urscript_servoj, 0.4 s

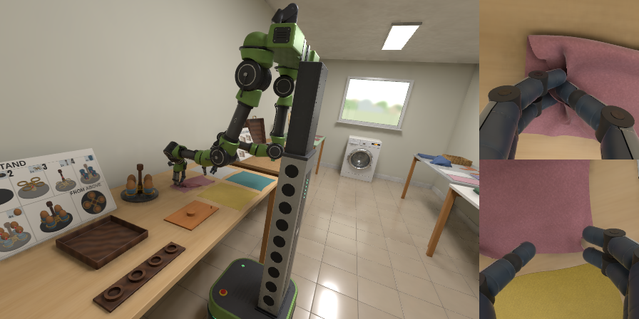R joints -15 -7 106 34 -76 112, 449 -68 892, 12 -1 -99, -19 -98 -1, 45, tips 0 -32 146, 12 30 147, -12 31 147. L joints -4 11 77 40 -86 93, 534 117 841, 0 0 -100, 0 -100 0, 0, tips 0 5 146, 12 -2 147, -12 -6 148. Torso joints 728. Base. Camera -323 1123 1381, 41 -87 -26, -89 -45 11
servoj([-0.2606, -0.1188, 1.8582, 0.5929, -1.3269, 1.9578]) # right
rq_move(164) # right
set_thumb([0.000, -0.032, 0.146]) # right
set_index([0.012, 0.030, 0.147]) # right
set_middle([-0.012, 0.031, 0.147]) # right
servoj([-0.0747, 0.2002, 1.3499, 0.6950, -1.5041, 1.6155]) # left
rq_move(255) # left
set_thumb([0.000, 0.005, 0.146]) # left
set_index([0.012, -0.002, 0.147]) # left
set_middle([-0.012, -0.006, 0.148]) # left
set_torso([0.728])
set_base([0.000, 0.000, 0.0000])

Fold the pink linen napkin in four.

servoj([-0.2611, -0.1187, 1.8585, 0.5919, -1.3272, 1.9586]) # right
set_middle([-0.012, 0.030, 0.147]) # right
servoj([-0.0729, 0.1917, 1.3635, 0.6989, -1.5037, 1.6130]) # left
set_thumb([0.000, -0.021, 0.130]) # left
set_index([0.012, 0.019, 0.136]) # left
set_middle([-0.012, 0.015, 0.137]) # left
